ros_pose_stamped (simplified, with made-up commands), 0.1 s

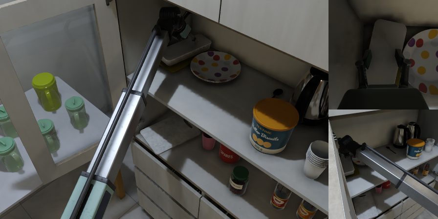R 1083 415 1300, 60 4 -80, 7 -100 0, 62. Base. Camera 66 -445 2154, 50 51 -70, 70 -71 -2
pose: {position: {x: 1.0825, y: 0.4146, z: 1.2996}, orientation: {x: -0.949, y: -0.032, z: -0.314, w: 0.009}}
gripper: {position: 0.0615}
base: {forward: 0.0000, left: 0.0000, turn_left: 0.000}

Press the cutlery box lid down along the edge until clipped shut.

pose: {position: {x: 1.1099, y: 0.4093, z: 1.2944}, orientation: {x: -0.934, y: -0.031, z: -0.355, w: 0.013}}
base: {forward: 0.0000, left: -0.0002, turn_left: 0.000}
